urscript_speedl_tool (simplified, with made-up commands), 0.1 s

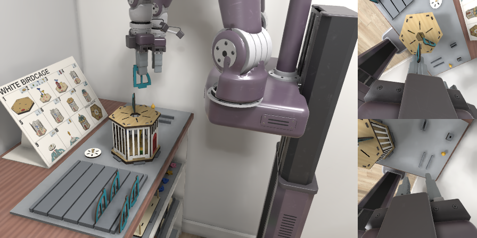R -72 355 1123, -1 100 0, -25 -1 97, 39. L -107 306 926, 1 100 -1, -49 1 87, 4. Base. Camera 625, 2 46 89, 100 -4 0

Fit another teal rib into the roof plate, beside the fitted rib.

right: speedl(in_tool([0.000, 0.000, 0.000, 0.00, 0.00, 0.00]), a=5)
right: rq_move(149)
left: speedl(in_tool([-0.038, 0.033, 0.159, 0.06, 0.03, -0.56]), a=5)
left: rq_move(255)
set_base([0.000, 0.000, 0.00])
